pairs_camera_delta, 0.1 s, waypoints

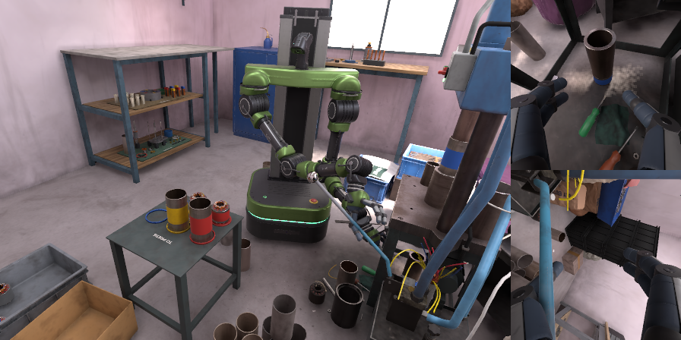R 382 193 973, 14 72 -68, 45 -66 -60, 87, tips 0 -57 144, 12 47 147, -12 48 147. L 617 373 1361, 74 62 28, -20 59 -78, 80, tips 0 48 146, 12 -49 147, -12 -48 147. Base. Camera 1119, 4 -89 -45

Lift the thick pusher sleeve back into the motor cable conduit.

R: position x=+8 y=-7 z=-7 rotation rx=-0.4 ry=+0.4 rz=-0.5 grip=-15 thumb thumb_x=+0 thumb_y=+12 thumb_z=+2 index index_x=+0 index_y=+0 index_z=+0 middle middle_x=+0 middle_y=+0 middle_z=+0 | L: position x=+72 y=+29 z=-1 rotation rx=-10.7 ry=-0.8 rz=-1.6 grip=+3 thumb thumb_x=+0 thumb_y=+2 thumb_z=+0 index index_x=+0 index_y=-1 index_z=+0 middle middle_x=+0 middle_y=-1 middle_z=+0 | base forward=+0 left=+0 turn_left=+0.0
